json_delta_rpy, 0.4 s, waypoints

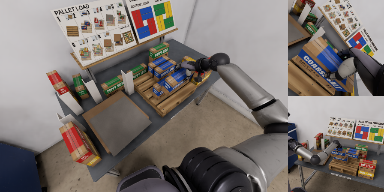R 470 -391 299, 18 7 -98, 94 27 19, 51, tips 13 7 104, 18 70 105, 3 71 106, -11 71 102. Base. Head -23 53. Camera 120 -32 729, 56 -23 -80, -39 -92 0

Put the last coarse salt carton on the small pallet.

{"arm": {"position": {"x": 4.6, "y": -1.9, "z": -90.0}, "rotation": {"roll": -0.8, "pitch": 0.1, "yaw": -0.8}, "grip": 0.45, "thumb": {"thumb_x": 2.0, "thumb_y": 35.1, "thumb_z": -8.5}, "index": {"index_x": -0.1, "index_y": -19.3, "index_z": -2.9}, "middle": {"middle_x": 0.1, "middle_y": -9.3, "middle_z": -1.9}, "ring": {"ring_x": 0.1, "ring_y": -4.4, "ring_z": -0.6}}, "base": {"forward": 0.0, "left": 0.4, "turn_left": 0.0}}
